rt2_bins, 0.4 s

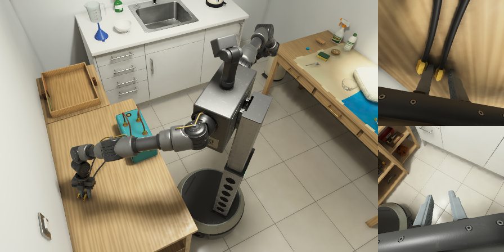R 170 -776 119, 64 9 -77, 15 -99 0, 30. L 551 588 15, -12 32 -94, -93 -36 0, 30. Base. Camera -184 903 1428, 26 -57 -78, -89 -46 4

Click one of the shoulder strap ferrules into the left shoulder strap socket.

0 128 128 128 128 128 128 184 128 128 128 128 128 128 249 128 128 128
